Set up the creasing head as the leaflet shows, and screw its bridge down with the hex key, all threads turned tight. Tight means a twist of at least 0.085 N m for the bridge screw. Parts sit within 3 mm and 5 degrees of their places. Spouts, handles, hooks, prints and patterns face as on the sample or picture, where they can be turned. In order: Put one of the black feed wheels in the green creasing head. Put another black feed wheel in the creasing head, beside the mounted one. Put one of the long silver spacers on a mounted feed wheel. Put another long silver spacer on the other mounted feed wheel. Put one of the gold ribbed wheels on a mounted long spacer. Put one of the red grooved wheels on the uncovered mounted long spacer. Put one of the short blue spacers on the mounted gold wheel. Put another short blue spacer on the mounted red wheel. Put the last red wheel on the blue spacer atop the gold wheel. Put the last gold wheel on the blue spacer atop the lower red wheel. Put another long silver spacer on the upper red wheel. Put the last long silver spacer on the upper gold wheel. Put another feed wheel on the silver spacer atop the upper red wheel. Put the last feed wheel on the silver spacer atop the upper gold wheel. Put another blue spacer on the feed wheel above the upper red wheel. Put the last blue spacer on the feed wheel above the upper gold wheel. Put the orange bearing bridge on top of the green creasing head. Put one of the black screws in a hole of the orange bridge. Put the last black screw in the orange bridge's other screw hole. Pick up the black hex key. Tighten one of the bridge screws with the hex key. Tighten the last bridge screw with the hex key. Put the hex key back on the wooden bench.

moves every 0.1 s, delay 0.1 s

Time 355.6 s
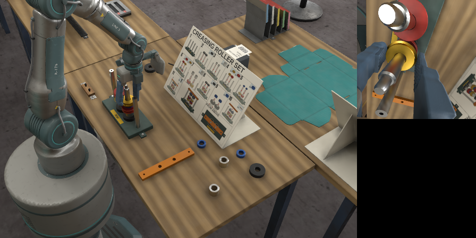C545 R454751527496600497584505554055e415617480

R500500499500500500509
hold
hold
hold
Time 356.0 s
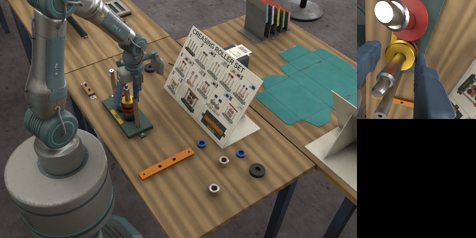C545 R455752527496600497584505554064e415617481

hold
R499498500
R500493500
R500472500
R500450500
R500440498
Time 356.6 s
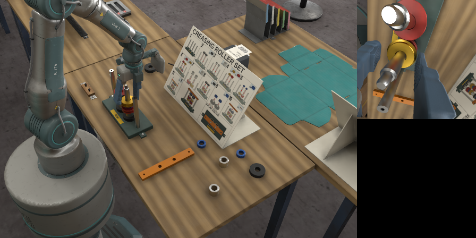C545 R455747527495600497584505554064e413617478

R503445495500500500482
R513464486
R522485475
R531504465
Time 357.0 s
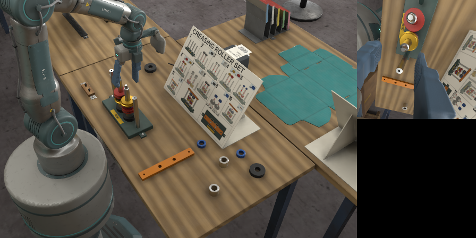C545 R457725524496600498584504554057e403614466

R535515459500500499500
R537520456
R537520455
R538521455
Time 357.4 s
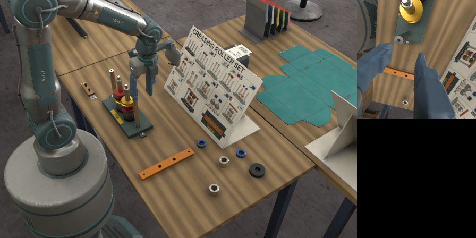C545 R472730508496600499584504554046e407614466

R538521455500500498500
R538520455
R537520455
R537521456
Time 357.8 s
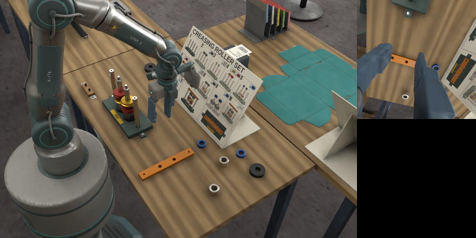C545 R488739489497600499584503554046e419616467

R538521457500500498500
R537520456
R537520456
R537521456
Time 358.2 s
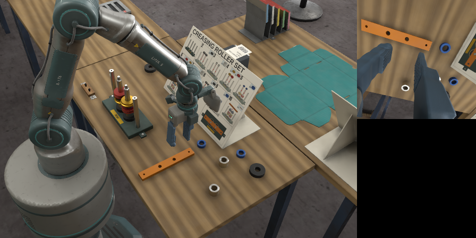C545 R505748470497600500584502554046e435621463

R538521456499500498500
R538520457
R536520458500500498500
R531518463
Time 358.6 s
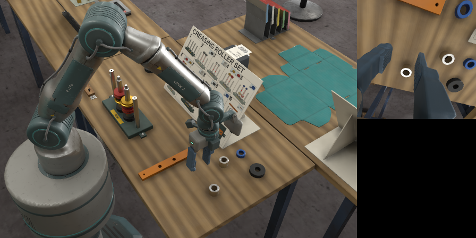C545 R521757452498600500584502554046e452630456

R524513471
R513507484
hold
hold
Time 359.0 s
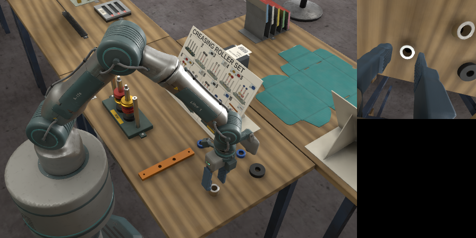C545 R532763439499600500584501554046e461637450

hold
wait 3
R499498501
hold
hold
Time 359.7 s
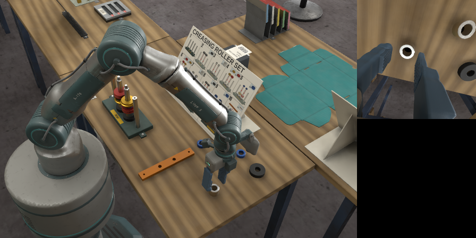C545 R532763439499600500584501554046e461637450

R498499500
hold
R498504500
R497514499
R497520499
R497519499
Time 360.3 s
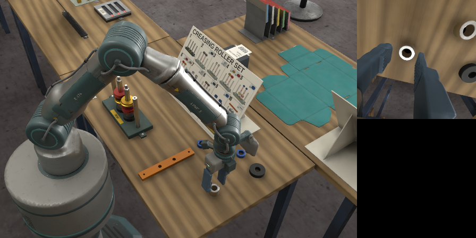C545 R532766439500600500584501554046e462638450

R498513500
R499508500
R499504500
R499501500
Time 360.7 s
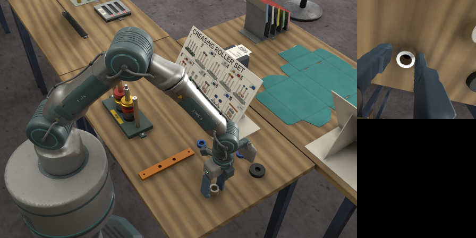C545 R531773439499600500584501554046e466641449

R499500500500500499479
R499499500
hold
hold
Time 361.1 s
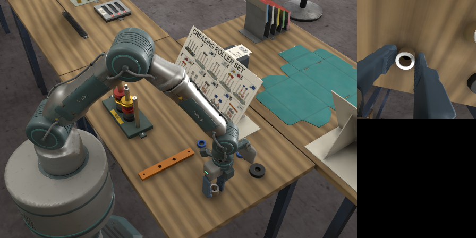C545 R532774439500600500584500554033e466641449

hold
hold
R498498500500500500490
hold
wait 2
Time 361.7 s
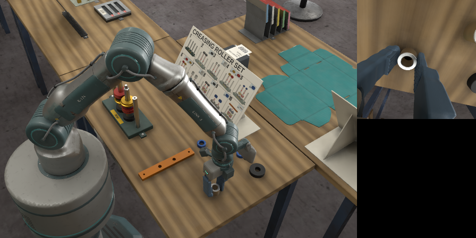C545 R531774439500600500584500554033e466641449

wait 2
R489482512
R478467525
R467463536
R462470540
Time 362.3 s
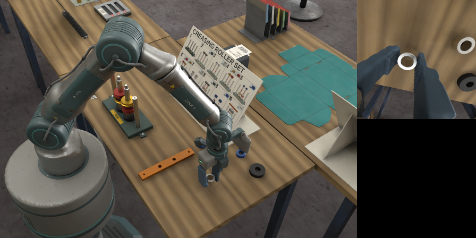C545 R525765446501600499584500554033e460636452

R460474542
R460475543
R460474544
R460473544
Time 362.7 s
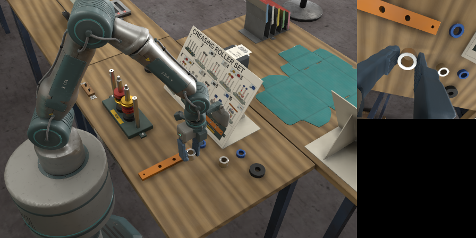C545 R509754464501600499584500554033e443625461

R459474544
R460474544
R460474543
R460474543
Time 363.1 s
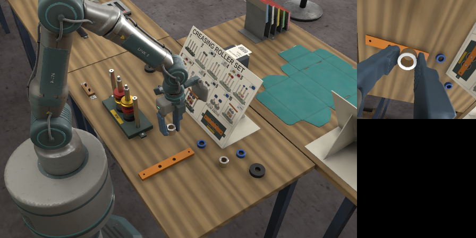C545 R492743483501600499584500554033e424618466

R460474544
R460473545
R460474544
R460474544
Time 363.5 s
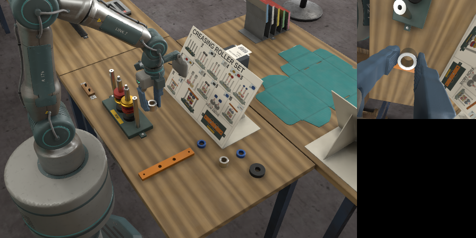C545 R475732502501600499584499554033e408614465

R460474544
R460474544500500501500
R460474544
R461475543
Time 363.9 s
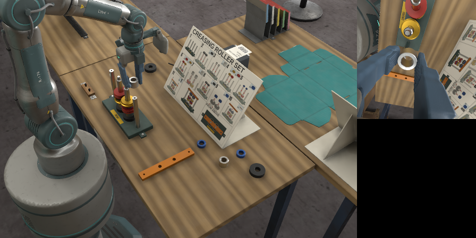C545 R458722521501600499584500554033e399614462

R464482540
R470493534
R482514521
R493529508
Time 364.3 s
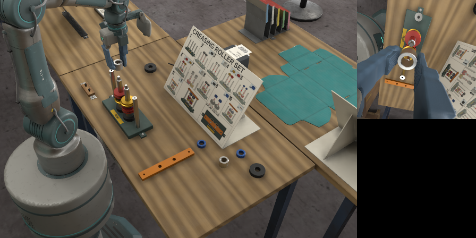C545 R444717537501600499584500554033e399614463

R498523501
R499508499
hold
hold
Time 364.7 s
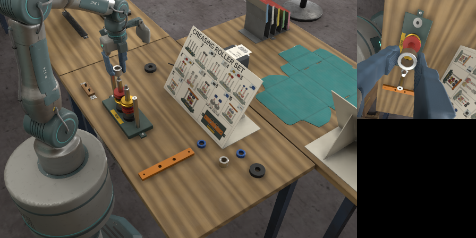C545 R443725538500600500584500554033e401614467

hold
R500499499
R501499498
hold
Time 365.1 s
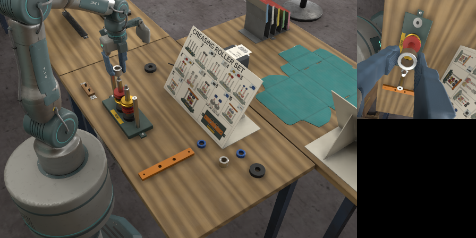C545 R443725538500600500584500554033e401614467

hold
hold
R499505499
R499512499
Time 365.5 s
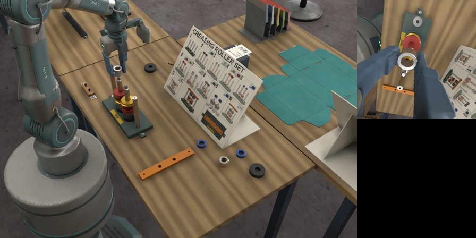C545 R444725538500600500584500554033e401614467

R500518499
R500520499
R499518499
R499515499
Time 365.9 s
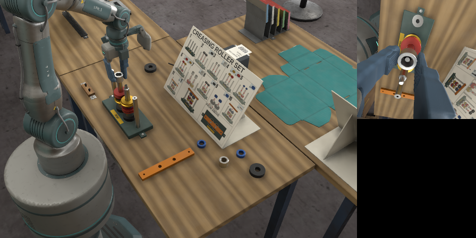C545 R444733538500600500584500554033e404614471

R499520499
R499526499
R500522499
R500512499
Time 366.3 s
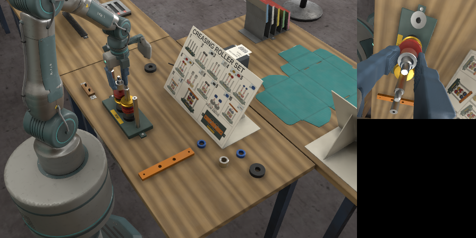C545 R443743538500600500584500554033e407616476

R499505499
R499502499500500500510
R499500499500500500506
hold
